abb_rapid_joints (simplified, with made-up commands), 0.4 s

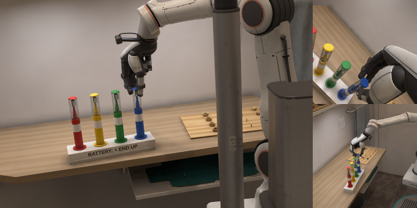R joints -38 2 97 -25 52 4, 540 359 216, 0 -1 -100, 91 42 0, 22, tips 20 44 176, 34 88 178, 8 87 177, -14 61 80, -31 59 72. Torso joints 406. Camera -914 320 639, 95 -2 -31, -4 -100 -8
MoveAbsJ [-37.7,2.3,97.3,-24.9,52.1,4.3], v10, fine, tool0;
g_MoveTo 22.3;
Set_thumb [20.0,43.5,175.8];
Set_index [34.1,87.6,177.6];
Set_middle [8.0,86.7,176.9];
Set_ring [-14.0,61.1,79.8];
Set_little [-31.0,59.2,72.1];
Set_torso [406.2];

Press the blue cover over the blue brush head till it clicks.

MoveAbsJ [-37.7,1.9,94.3,-25.5,56.3,2.1], v80, fine, tool0;
g_MoveTo 52.0;
Set_thumb [21.0,27.6,176.0];
Set_index [34.0,104.7,177.9];
Set_middle [8.5,104.5,177.1];
Set_ring [-13.9,56.7,85.8];
Set_little [-30.4,56.4,77.6];
